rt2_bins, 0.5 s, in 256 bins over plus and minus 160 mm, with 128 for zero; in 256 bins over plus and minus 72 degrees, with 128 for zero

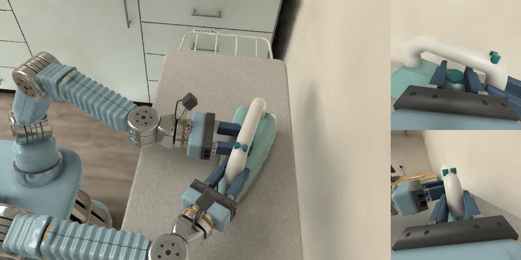R 716 -78 965, 48 88 0, 87 -48 6, 35. L 735 -4 971, 100 0 -6, 0 -100 -1, 40. Camera 661 -471 1574, -5 63 -78, 99 11 2

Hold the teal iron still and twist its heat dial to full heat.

0 128 128 128 128 128 128 171 130 128 127 128 131 83 154
